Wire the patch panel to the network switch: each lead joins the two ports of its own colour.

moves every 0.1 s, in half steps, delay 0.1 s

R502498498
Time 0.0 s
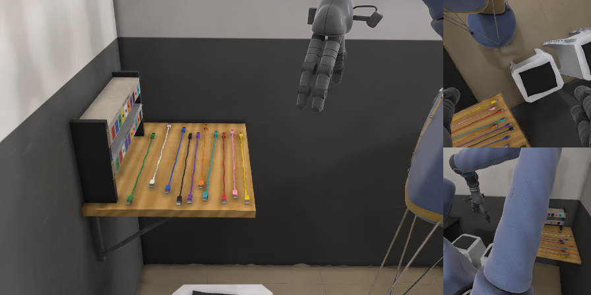C528 R554566443501600500450501413152t500408677i515590678m485590678e595463545

B500503504
B501512513
B501524525
B502536538
B502546549
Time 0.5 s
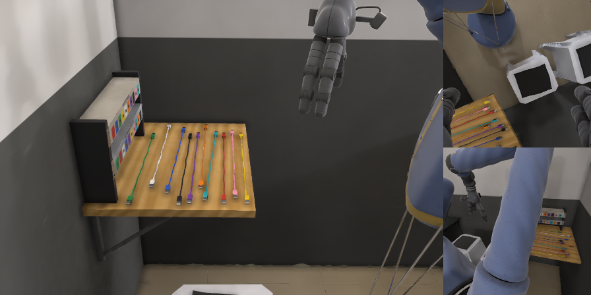C528 R551566428501600500456500410152t500408677i515590678m485590678e584464531

B501555558
B501560565
B501564569
B501565569
B501564567
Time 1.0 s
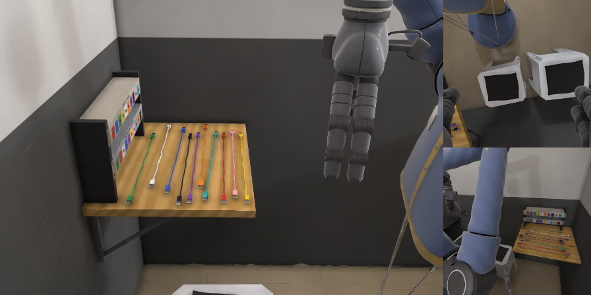C528 R547566372501600501479501402152t500408677i515590678m485590678e556463481

B501559563
B501553557
B502544548
B502534537
B501522524
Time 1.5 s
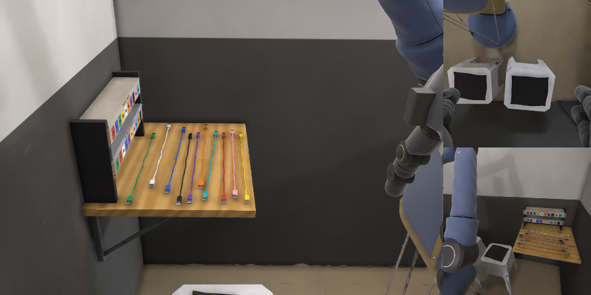C528 R555567326500600501498501400152t500408677i515590678m485590678e542463436

B500510511
hold
hold
hold
hold
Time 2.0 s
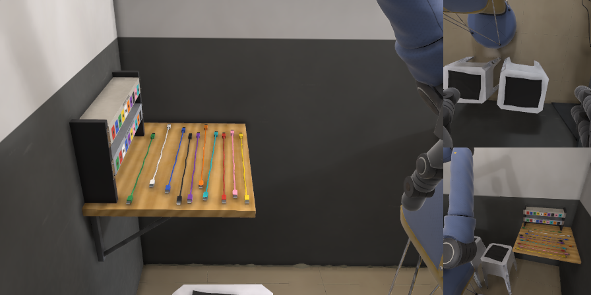C528 R556566323500600501500501400152t500408677i515590678m485590678e541463432

hold
hold
hold
hold
R502496500
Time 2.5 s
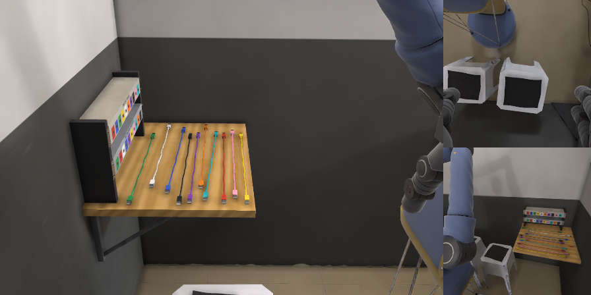C528 R556566323500600501500501400152t500408677i515590678m485590678e541463432

R502490498e498494500
R502482498e498484500
R504472500e496474500
R504464500e496466500
R504456500e498458500
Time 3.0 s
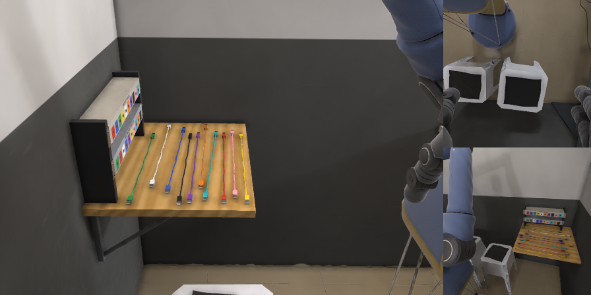C528 R556561323500600501500501400152t500408677i515590678m485590678e541458432

R502448498e500454502
R502444498e502454502
R502450500e500456502
R504452500e500458502
R504458500e498460500
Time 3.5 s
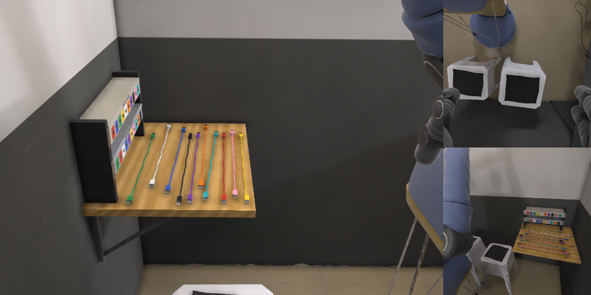C528 R556547323500600501500501400152t500408677i515590678m485590678e542445432

R502458500e498460500
R502460498e496460500
R502456498e498460500
R504458500e498460500
R504456500e498460500
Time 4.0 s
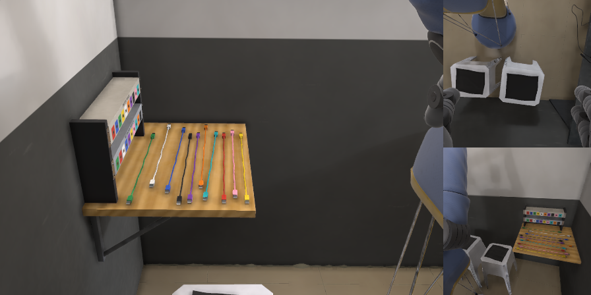C528 R556536323500600501500501400152t500408677i515590678m485590678e542434432

R504458500e496460500
R502456498e498460500
R502456498e500460500
R504458498e498462500
R504458500e498462500
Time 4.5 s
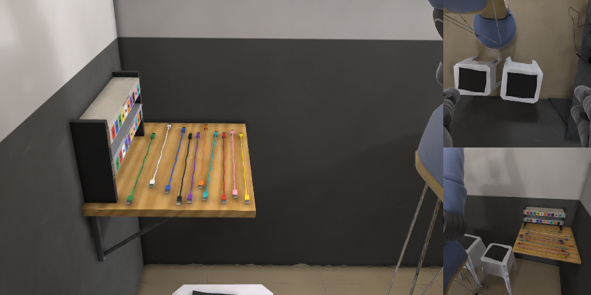C528 R556525322500600501500501400152t500408677i515590678m485590678e542423432

R504460500e496462500
R502458500e498460500
R502458500e498460500
R504456498e498460500
R504458498e498460500
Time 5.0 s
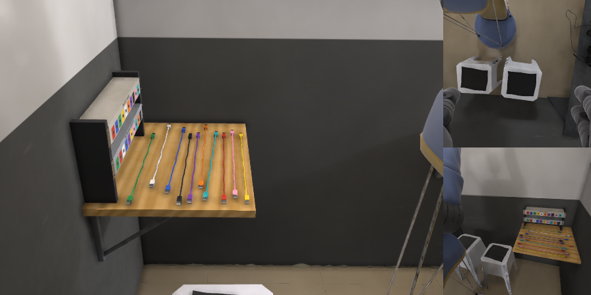C528 R556514323500600501500501400152t500408677i515590678m485590678e542412432

R504458498e498460500
R502460500e496462500
R502466500e494464499
R504474500e492470499
R504484498e494482499
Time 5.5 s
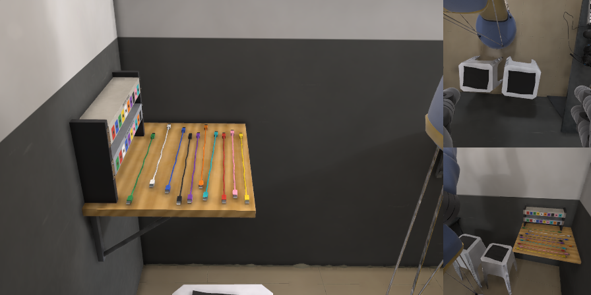C528 R556505323500600501500501400152t500408677i515590678m485590678e541402432

hold
hold
hold
hold
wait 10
R490506519
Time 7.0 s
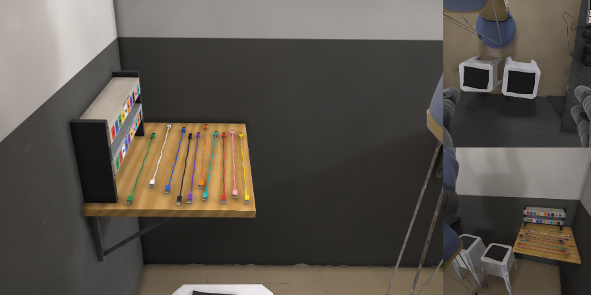C528 R556504322500600501500501400152t500408677i515590678m485590678e541401432

R475516543500500502500
R458526570
R446532585500500504500e470516580
R437536598500500504500e473516592
R436540605500500504500e474518598
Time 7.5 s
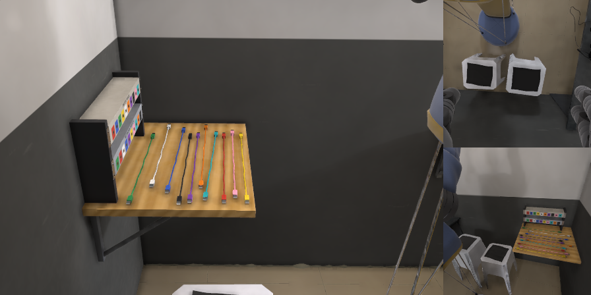C528 R546511338498600500500500400152t500408677i515590678m485590678e534405449

R438540604500500504500e476522602
R438540604501500506500e480524599
R438542604501500506500e484528599
R438542604503500506500e488528598
R441544608503500506500e492530600
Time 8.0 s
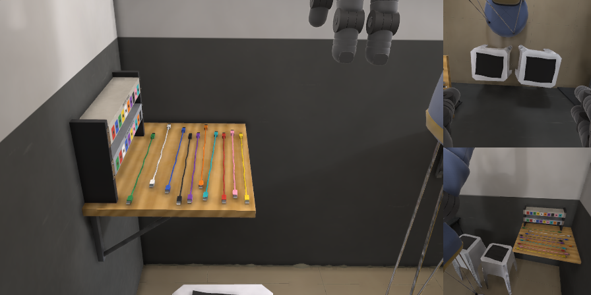C528 R528522367495600499500499400152t500408677i515590678m485590678e529412477

R445544610e496532601
R449544611501500506500e500536603
R453544613e507538604
R458544614503500506500
R460544614503502506500
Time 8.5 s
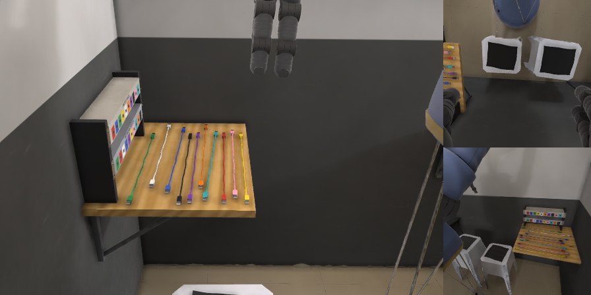C528 R513535398492600499500499400152t500408677i515590678m485590678e529421505

R462546614503502506500e519546604
R466546615501500506500e529546607
R472546618501500506500e533552609
R476546620503500506500e537556608
R480546619503500506500e543560606
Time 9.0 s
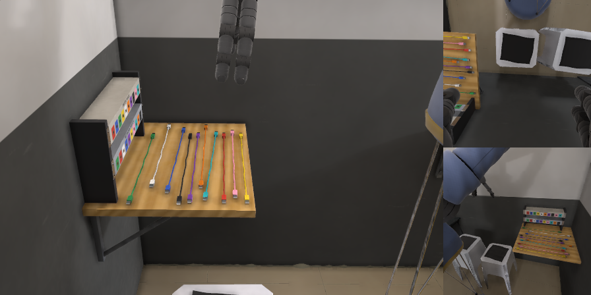C528 R504547426488599499500499400152t500408677i515590678m485590678e535432529

R482546619503500506500e551562605
R487546621503500506500e559564606
R491548622503502506500e565570603
R495548622503502506500e573572602
R499548621503500506500e580576597
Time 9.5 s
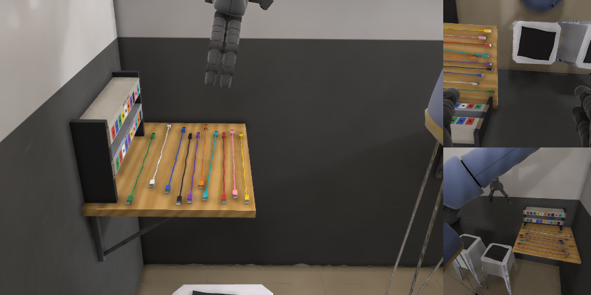C528 R498562462484599499500499400152t500408677i515590678m485590678e554452562

R503546623e588580594
R507546622503502506500e598582591
R511548622e603584584
R517548621503500506500e610588575
R519546623e615592569
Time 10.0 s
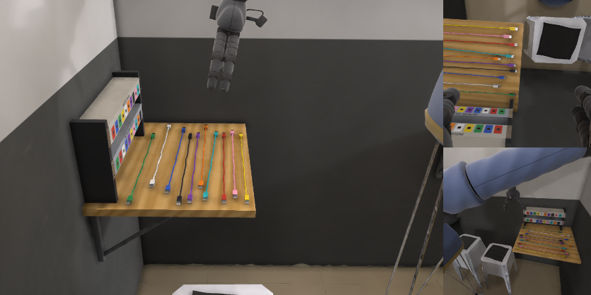C528 R499575496480598499500499400152t500408677i515590678m485590678e579473584

R521546622502500504500e620596562
R525546622502502504500e621598552
R529546619503502506500e626594541
R530542611
R526536598502500504500
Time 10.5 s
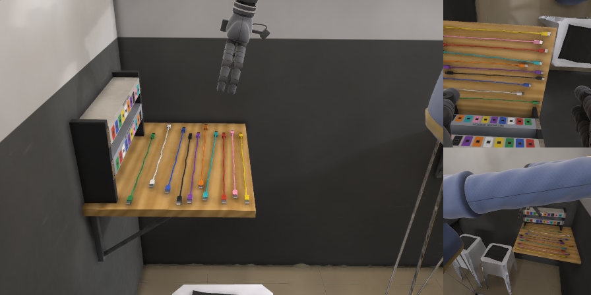C528 R505589528476597499500499400152t500408677i515590678m485590678e611498596

R519528576
R513520555502502502500
R506508530
hold
hold
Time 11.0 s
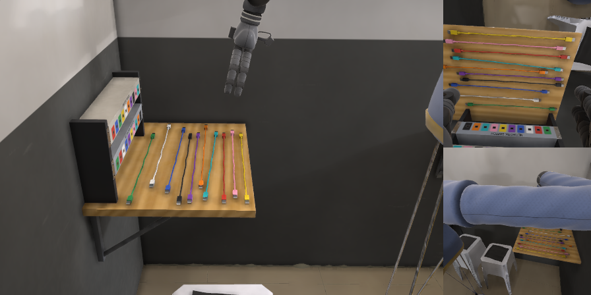C528 R509595544475597500500500400152t500408677i515590678m485590678e622507598

hold
R504496498500500502500
hold
R495508489500490498500t500508500i500492500m500492500
R478528472499474494500t500512500i500488500m500488500
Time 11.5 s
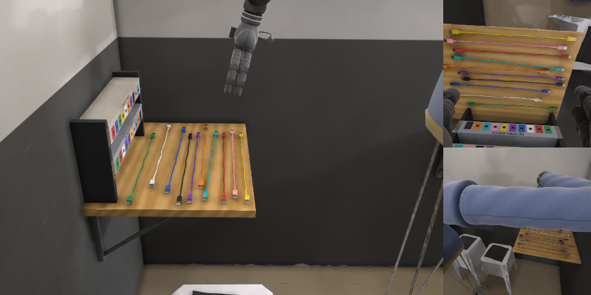C528 R509595544474597500501500400152t500408677i515590678m485590678e622507598

R460550453501456492500t500511500i500489500m500489500
R446566440501444490500t500509499i500490499m500490499
R442574435501436488500t500507500i500489500m500489500
R444574434503436488500t500506500i500489500m500489500
R450572436505438489500t500506500i500488500m500488500
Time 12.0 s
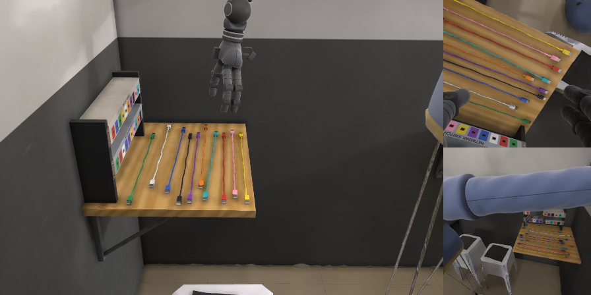C528 R496612531486599491545498411124t500425677i515571678m485571678e591493592

R450568436505438491500t500507500i500489500m500489500
R450568436505438491500t500507500i500489500m500489500
R448570434507440491500t500508500i500488500m500489500
R448570434509440493500t500508500i500488500m500488500
R448570434509440495500t500509500i500488497m500488497e368510411
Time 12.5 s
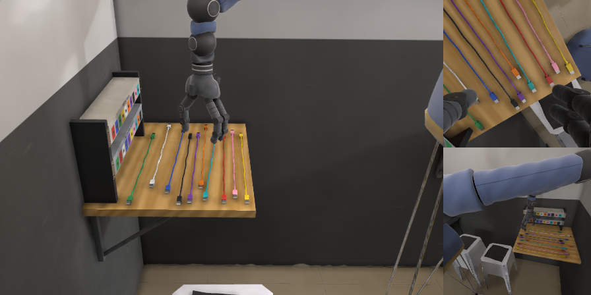C528 R482632514501600494586496449097t500435677i515554678m485555678e552490573

R448570436510438497500t500509500i500488491m500488492e375514404
R455570441510444497500t500510500i500488486m500488486e392532410
R466570452508456499500t500509500i500488485m500488485e428566438
R478566468506470501500t500510495i500490490m500490489e462582468
R492558485504486501500t500512489i500490495m500490495
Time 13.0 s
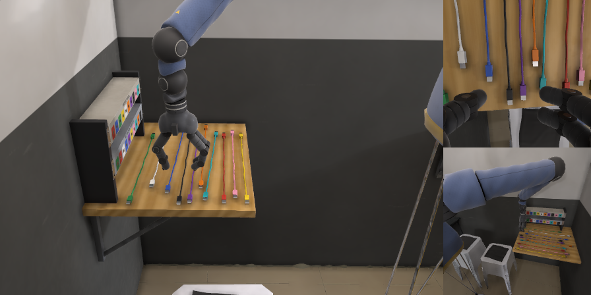C528 R470652500506600504600494495063t500449677i515534663m485534663e529501554

R500538496500496502500t500512485i500491499m500491499e498556500
R502516498t500512486i500494500m500495500e505540507
R504500500500500502500t500510491i500495500m500495500
R501494496t500508496m500496500
Rt500506499i500497500
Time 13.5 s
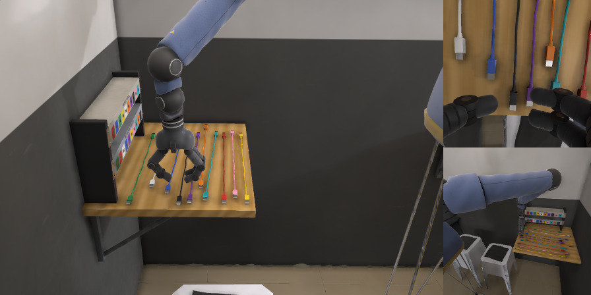C528 R469659499505600505600495500034t500468659i515524660m485524660e528508554

Rt500505500
Rt500506501i500499500
Rt500504499i500498499m500498499
Rt500502500i500500499m500500499
Rt500502499i500498499m500498499
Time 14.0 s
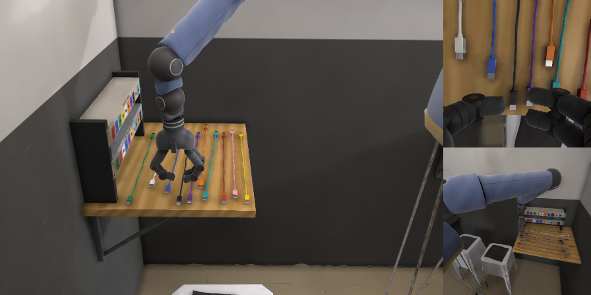C528 R469659499505600505600495500024t500475659i515521660m485522660e528508554

Rt500501500i500501500m500501500
hold
hold
Rt500500501
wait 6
R503496496
R503494496
hold
hold
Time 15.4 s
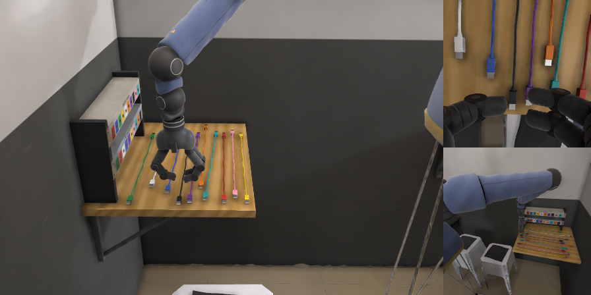C528 R469658498505600505600495500023t500476659i515522660m485522660e528508554

hold
R499512494e500528498
R499526492e500548498
R499534492e495544493
R497530492e493534491
R499514494
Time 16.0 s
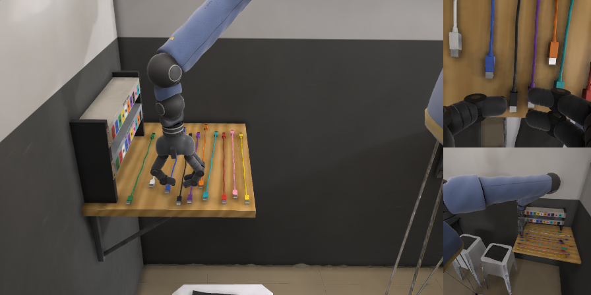C528 R468664497506600505600494500023t500476659i515522660m485522660e528515553

hold
hold
R502496498
hold
R503500488494500503500
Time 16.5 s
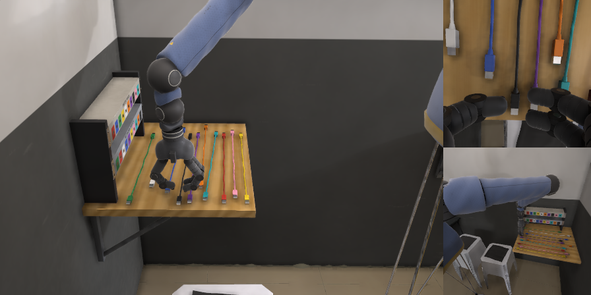C528 R468666497505600505600495500023t500476659i515522660m485522660e528516553

R505504471485500510500
R509506457474500517500
R508508449468498520500
R508512451468498520500
R507516455472498520500
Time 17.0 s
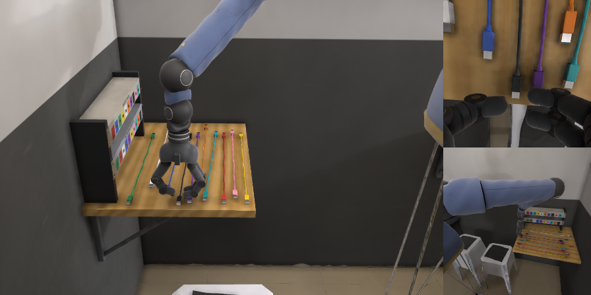C528 R469668489496599489600504500023t500476659i515522660m485522660e536520561

R504520469480498515500
R502524484489500507500e513520506
R500520502
R502510520
R504502536
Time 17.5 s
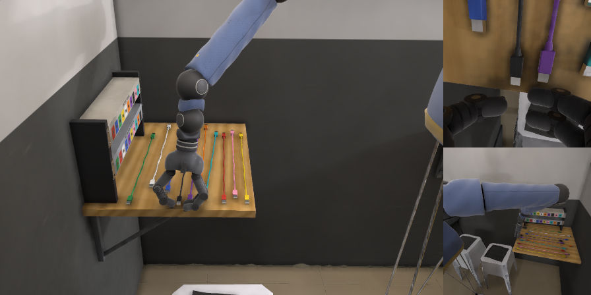C528 R469674483487596475599514500023t500476659i515522660m485522660e544525566

R503496540
R503496538
R503496538
R502496536
R502496536
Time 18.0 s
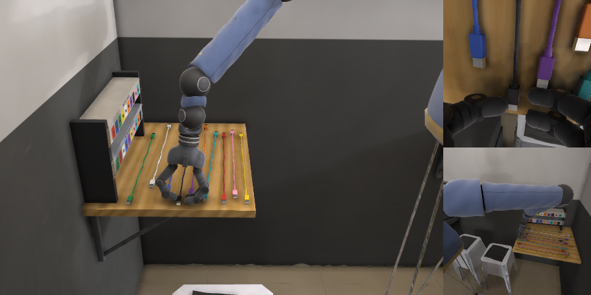C528 R469674493486596474599514499023t500476659i515522660m485522660e549524570

R501498528
hold
R502490498
R503478492
R503470490e500486502
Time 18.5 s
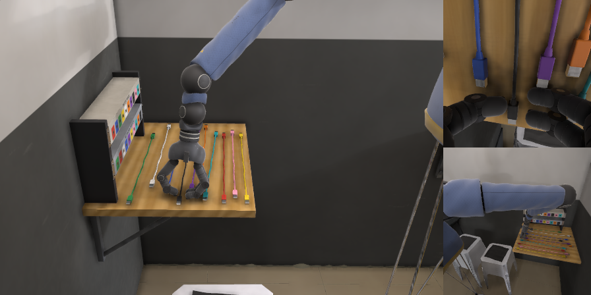C528 R469673498486596474599514500023t500476659i515522660m485522660e551523572

R501470490e500484502
R499474494506500497500
R496484500519502494500
R494492503529504492500
R492494501534504494500
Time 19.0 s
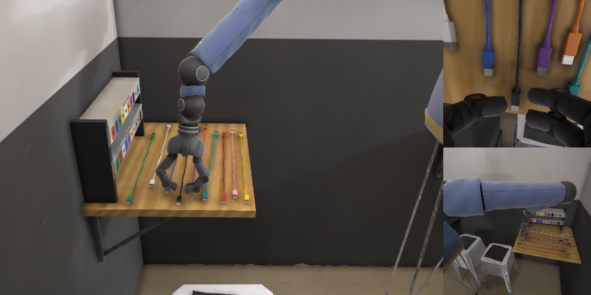C528 R469668497489598483599512500023t500476659i515522660m485522660e545519568

R494494501526502495500
R498494500514500496500
hold
hold
R502498498
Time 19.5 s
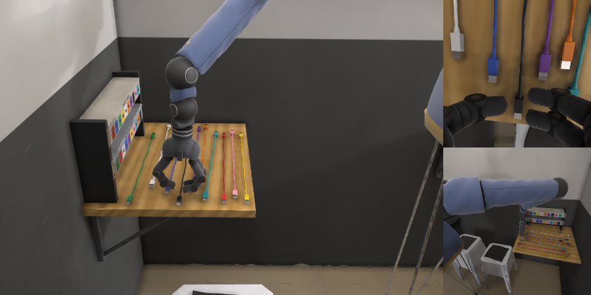C528 R468667499492600497600508500023t500476659i515522660m485522660e539518563

hold
hold
R500498496
hold
hold
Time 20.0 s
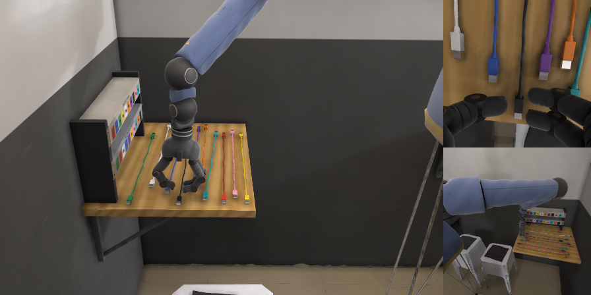C528 R467668498492600497600508500023t500476659i515522660m485522660e538518563

R502496498
hold
R502498498
R502508498
R502518498
R502522498
R502522500e493510493
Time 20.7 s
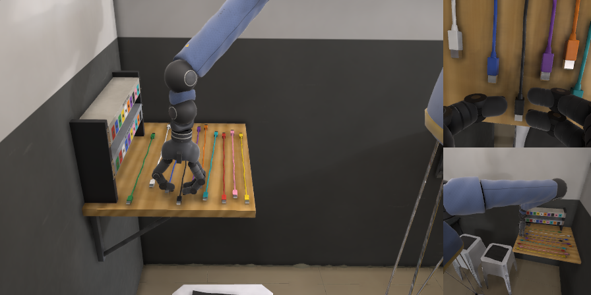C528 R467670498492600497600508500023t500476659i515522660m485522660e537521562

R502522500
R502520498
R503512496
hold
hold
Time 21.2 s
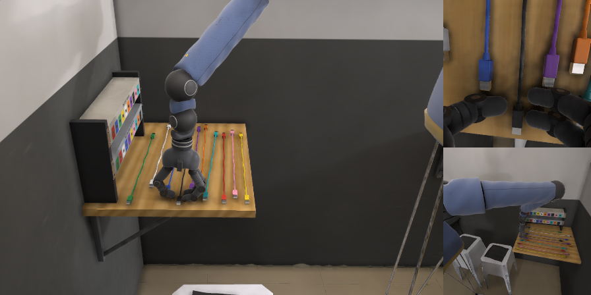C528 R468676498492600497600508500023t500476659i515521659m485522660e536522560

Rt500506500i500496501m500496501
hold
Rm500496501
Rt500504500i500496501m500495500
Ri500496501m500495500
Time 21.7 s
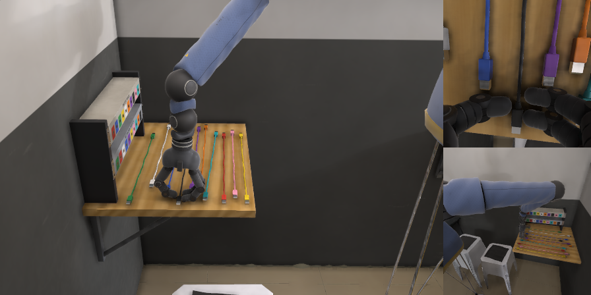C528 R468676498492600497600508500012t500482659i515517660m485517660e536522560

Rt500503500i500495501m500495500
Rt500498499i500495500m500500499
Ri500495500m500501499
Ri500495500
Ri500495500
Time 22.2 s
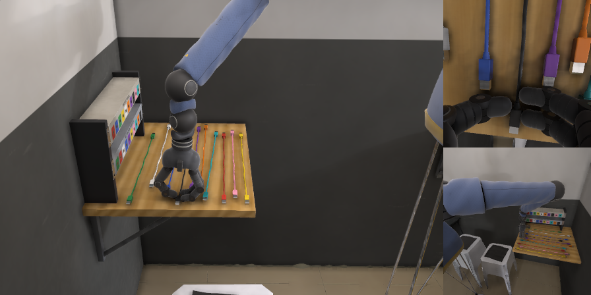C528 R467676498492600497600508500009t500481658i515510660m485516660e536522560

Ri500495500
Ri500495500
Ri500495500
Rt500503500i500500499m500499500
Rt500506498i500498498m500496499
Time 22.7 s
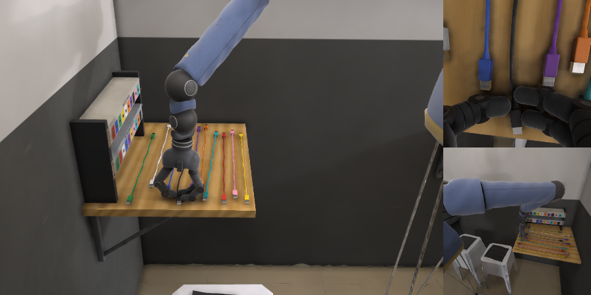C528 R467676498492600497600508500007t500481658i515505660m485516660e536522560

Rt500508497i500497497m500494498
Rt500505498i500497499m500496499
Rt500503499i500498499m500497499
hold
hold
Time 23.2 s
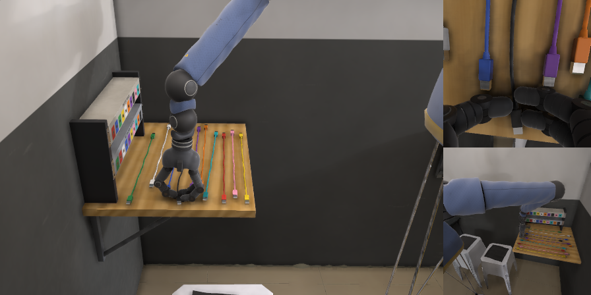C528 R467676498492600497600508500005t500483658i515506660m485516660e536522560

hold
R502496500
hold
R504496500
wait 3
R502478498
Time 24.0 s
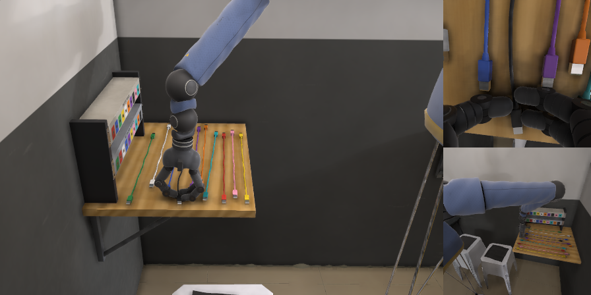C528 R468676498492600497600508500005t500483659i515506660m485516660e536522561

R500456498
R500436498
R502426498
R504418500e514458516
R502414504t500504498i500497499m500496499e514456514
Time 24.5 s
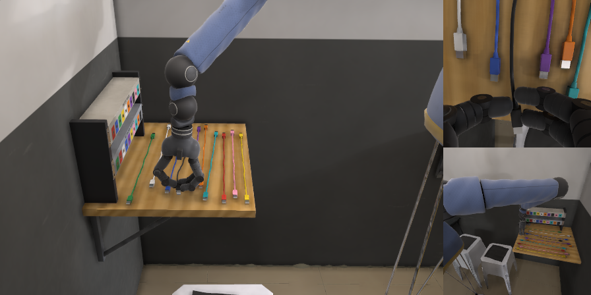C528 R468662499491600497600509500005t500483659i515506660m485516660e540514565

R500408514500502500500i500497498
R499402524500506500500t500506497i500496498m500495498
R500398534500510500500i500496498m500494498
R497392543500512502500t500507496i500495497m500494497e544454531
R495390557497516508500m500493497e561458539
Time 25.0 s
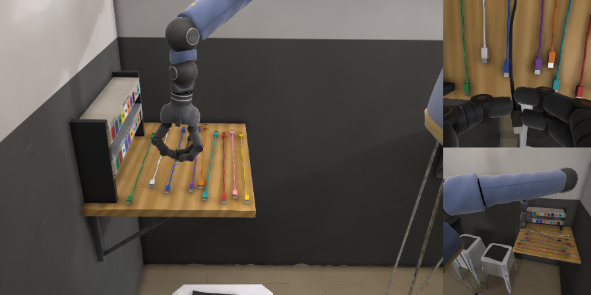C528 R467637505490599497599510495004t500484659i515505660m485516660e550502573

R490388566496520513500e583466550
R490390582492524517500e597480555
R485392592490524519500
R478396603489526522500
R477404610487528522500
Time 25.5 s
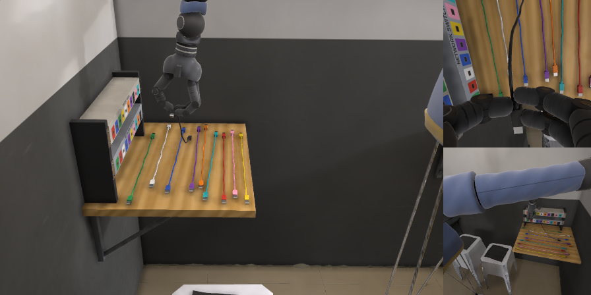C528 R463608526475597494594523474004t500484659i515505660m485516660e577497587

R476406614484530518500
R478410618482530516500
R480414617480532515500e571506520
R488418618479534511500e560500515
R496418611479536507500
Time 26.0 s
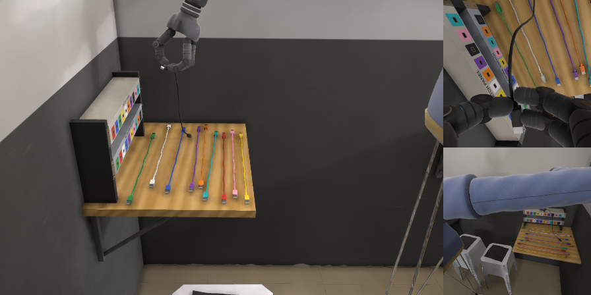C528 R456585558458590487578529445004t500484659i515505660m485516660e599498594

R502420602478538505500
R508426586478540501500
R514434567480542498500
R527446541479542496500
R543462519479542494500
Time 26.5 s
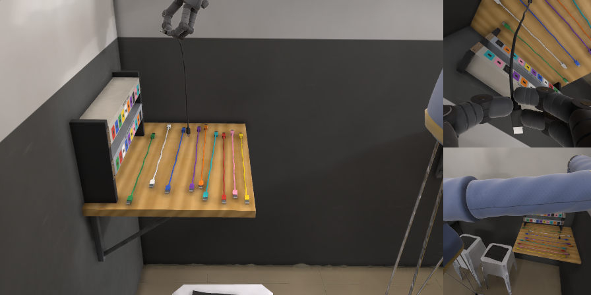C528 R457566582452587485552515416004t500484659i515505660m485516660e608500596

R557474501479542494500
R566480492481542494500
R577488489481540494500
R584492492481538494500
R593496503481534494500
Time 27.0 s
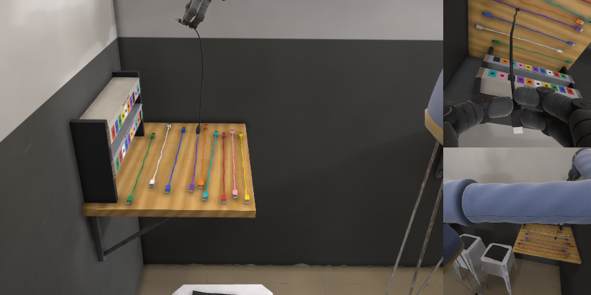C528 R474561583451586488517496401004t500484659i515505660m485516660e625506598

R598496512481532494500
R601498522483530494500e580542496
R602502530485528496500e584550492
R601508532487524496500
R596512529487520496500
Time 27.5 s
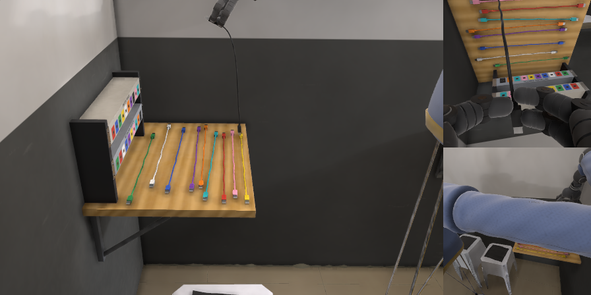C528 R500561589451586489487480403004t500484659i515505659m485516660e648518596

R585518518489516495500e573524487
R572520509492514497500e571502487
R546524498496508497500e549484492
R515528492498504498500e524472497
R478538489502500498500e491466505
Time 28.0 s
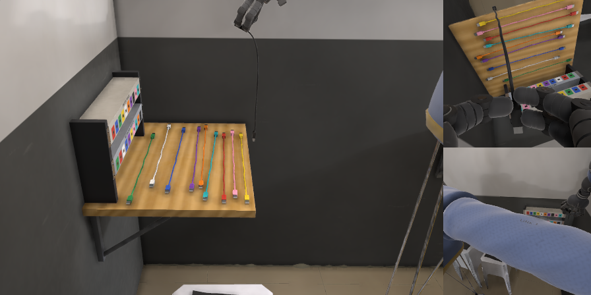C528 R517568592452587489475474407004t500484659i515505659m485516660e663518594

R449546492502498498500e459470511
R421556494503494496500e425478515
R399558498505492493500
R387562500507492491500
R381562500507492491500
